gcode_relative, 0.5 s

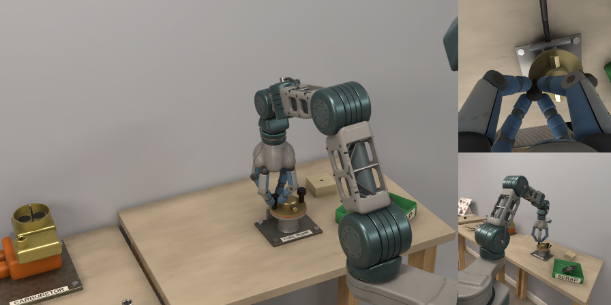R 620 -108 115, 0 0 -100, -98 -19 0, 19, tips 0 -19 157, 19 0 157, 0 19 158, -19 0 158. Base. Camera -461 1125 1142, 62 -62 -48, -72 -69 -4

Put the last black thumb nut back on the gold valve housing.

G91 G1 X0.3 Y0.3 Z-1.0 A0.0 B0.1 C43.9 S35.0
M100 (thumb) 0.0 -7.5 0.9
M100 (index) 8.4 0.0 0.7
M100 (middle) 0.0 8.6 -0.1
M100 (ring) -8.8 0.0 -0.3
